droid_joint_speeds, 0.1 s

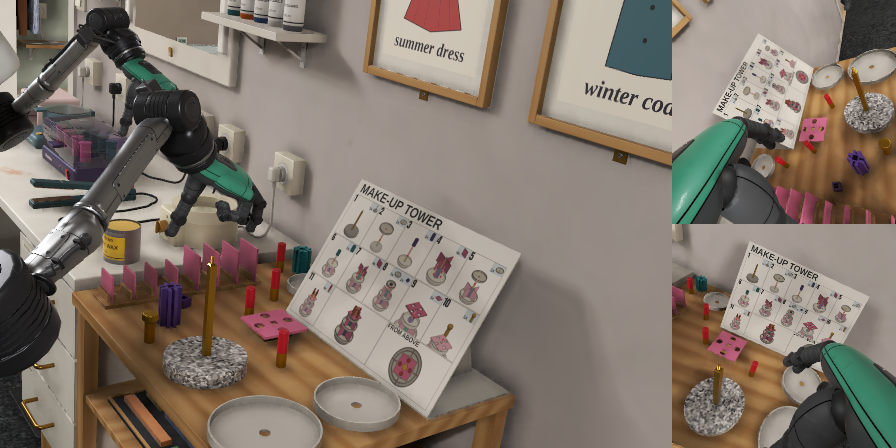R joints 88 73 -46 124 -90 78 -135, 471 -191 1041, -5 28 -96, 98 20 1, 96, tips 15 -12 123, 23 106 124, 6 106 125, -10 40 67, -21 39 60. L joints 72 62 -20 116 95 -94 7, 463 225 1068, 0 -9 -100, -76 65 -6, 96, tips 15 12 123, 23 -106 124, 6 -106 125, -10 -40 66, -21 -39 60. Torso joints 167. Base. Camera 171 -1254 1432, 40 86 -32, 92 -38 11

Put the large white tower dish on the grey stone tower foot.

[-0.02, -0.01, -0.02, -0.01, -0.02, -0.01, -0.01, 0.00, 0.000, 0.000, 0.000, 0.000, 0.000, 0.000, 0.000, 0.000, 0.000, 0.000, 0.000, 0.000, 0.000, 0.000, 0.000, 0.67, -0.14, -0.87, -0.04, -0.24, 0.17, 0.61, 0.00, 0.000, 0.000, 0.000, 0.000, 0.000, 0.000, 0.000, 0.000, 0.000, 0.000, 0.000, 0.000, 0.000, 0.000, 0.000, 0.005, 0.000, 0.000, 0.00]
